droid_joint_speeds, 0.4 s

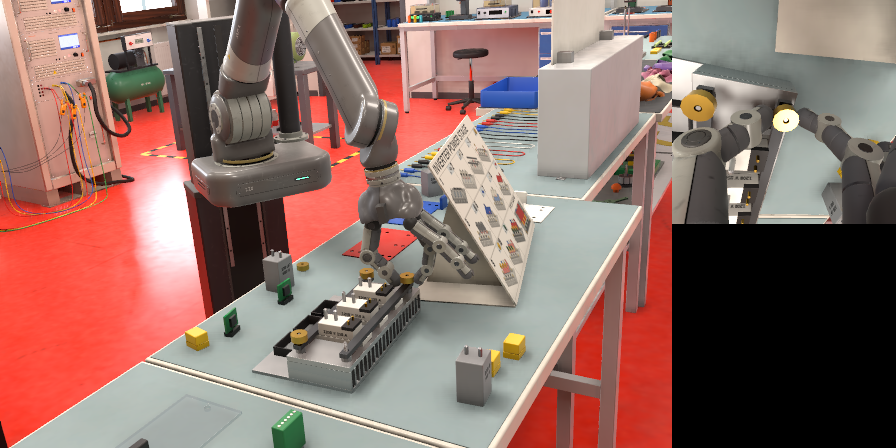R joints -7 30 2 110 -1 39 -59, 593 112 79, 10 12 -99, 63 76 16, 21, tips 0 -22 175, 30 117 164, 0 22 178, -30 113 166. Torso joints 724. Base. Camera 1642 -448 606, -87 36 -34, 41 91 -8

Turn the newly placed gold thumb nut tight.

[-0.01, 0.01, -0.02, -0.01, 0.03, 0.00, 0.06, 0.96, 0.000, -0.024, 0.010, 0.000, -0.022, 0.015, 0.000, 0.038, 0.015, 0.000, -0.021, 0.012, 0.000, 0.000, 0.000, 0.000]
